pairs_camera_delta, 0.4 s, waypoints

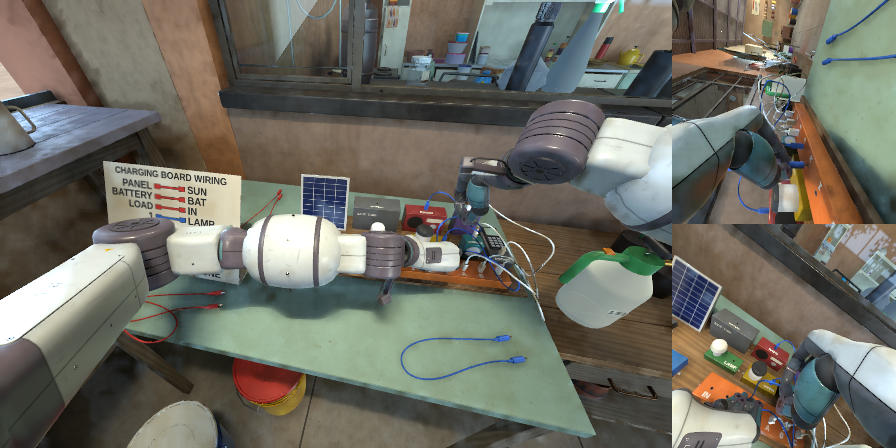R 291 -18 564, 1 75 66, 15 -65 74, 0, tips 24 48 134, 28 64 135, 9 55 80. L 261 82 655, 28 2 96, -96 2 28, 0, tips 20 -47 153, 25 -68 155, 9 -55 79. Base. Camera 585, 0 -75 -66

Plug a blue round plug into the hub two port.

R: position x=+0 y=+0 z=+0 thumb thumb_x=+1 thumb_y=+5 thumb_z=-2 index index_x=+1 index_y=-4 index_z=-2 middle middle_x=+0 middle_y=+0 middle_z=+0 | L: position x=-4 y=+6 z=+2 rotation rx=-0.5 ry=+0.8 rz=-0.9 thumb thumb_x=+2 thumb_y=-9 thumb_z=-3 index index_x=+2 index_y=+9 index_z=-3 middle middle_x=+0 middle_y=+0 middle_z=+0 | base forward=+0 left=+0 turn_left=+0.0
